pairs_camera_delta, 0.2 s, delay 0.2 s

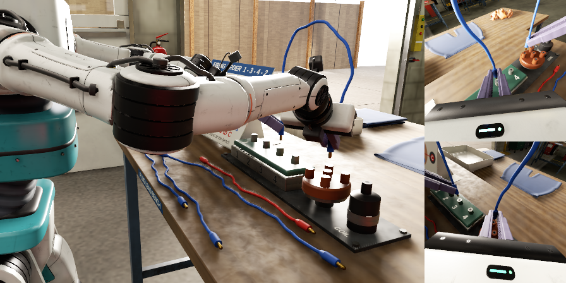R 261 1 823, 43 34 84, 85 15 -50, 14. L 173 -42 982, 81 58 -1, -21 28 -94, 14. Base. Camera 380, 0 -96 -28

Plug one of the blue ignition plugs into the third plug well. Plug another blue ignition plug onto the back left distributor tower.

R: position x=+1 y=+5 z=+3 grip=-14 | L: position x=+0 y=+7 z=+1 rotation rx=+0.0 ry=-0.1 rz=+0.5 grip=-14 | base forward=+0 left=+0 turn_left=+0.0
